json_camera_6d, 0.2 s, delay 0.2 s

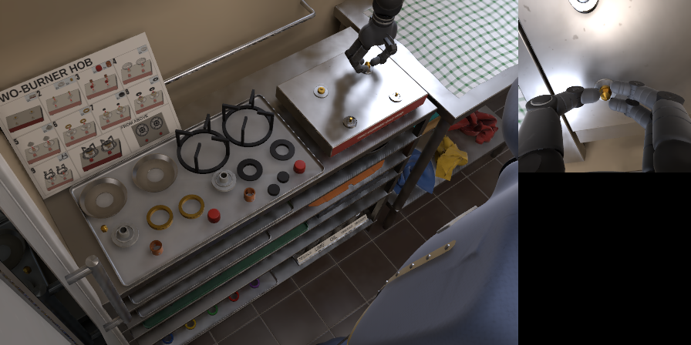R 331 -326 1573, -4 53 85, -94 26 -21, 14, tips 0 -18 159, 15 18 161, -15 17 160. Base. Camera 1229, 4 -53 -85
{"arm": {"position": [0.331, -0.326, 1.573], "rotation": [0.327, 0.811, -0.486, -0.944, 0.257, -0.208], "gripper": 0.014, "thumb": [0.000, -0.018, 0.159], "index": [0.015, 0.018, 0.161], "middle": [-0.015, 0.017, 0.160]}, "base": [0.000, 0.000, 0.000]}

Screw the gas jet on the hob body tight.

{"arm": {"position": [0.330, -0.327, 1.574], "rotation": [0.889, 0.409, -0.207, -0.456, 0.747, -0.485], "gripper": 0.013, "thumb": [0.000, -0.019, 0.159], "index": [0.015, 0.018, 0.161], "middle": [-0.015, 0.018, 0.160]}, "base": [0.000, 0.000, 0.000]}
